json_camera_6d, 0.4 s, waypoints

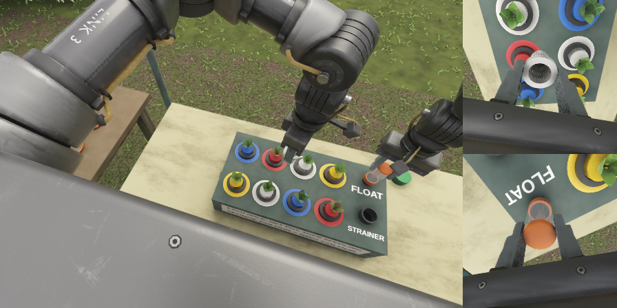R 407 44 596, 0 49 87, -81 -51 29, 35. L 156 -9 560, 0 49 87, -57 72 -40, 39. Base. Camera 725, 0 -49 -87
{"right": {"position": [0.407, 0.044, 0.596], "rotation": [-0.583, 0.711, -0.393, -0.812, -0.508, 0.286], "gripper": 0.035}, "left": {"position": [0.156, -0.009, 0.560], "rotation": [0.820, 0.499, -0.281, -0.573, 0.717, -0.397], "gripper": 0.039}, "base": [0.000, 0.000, 0.000]}

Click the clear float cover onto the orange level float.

{"right": {"position": [0.407, 0.044, 0.598], "rotation": [-0.584, 0.710, -0.392, -0.812, -0.510, 0.286], "gripper": 0.031}, "left": {"position": [0.157, -0.009, 0.560], "rotation": [0.816, 0.505, -0.283, -0.579, 0.711, -0.400], "gripper": 0.037}, "base": [0.000, 0.000, 0.000]}
